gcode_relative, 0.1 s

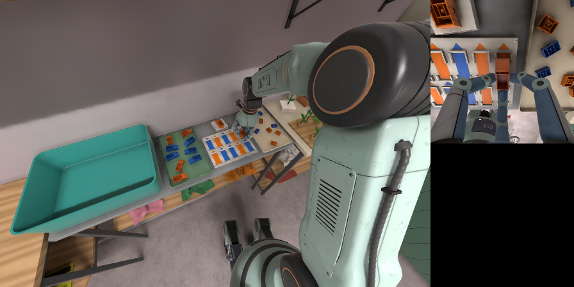R 475 43 45, 1 0 -100, -18 -98 0, 26, tips 0 -21 146, 19 11 146, -18 11 146. Camera 50 206 592, 56 -3 -83, -6 -100 0

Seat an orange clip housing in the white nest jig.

G91 G1 X1.6 Y0.0 Z-2.9 A0.0 B0.0 C0.0 S11.3
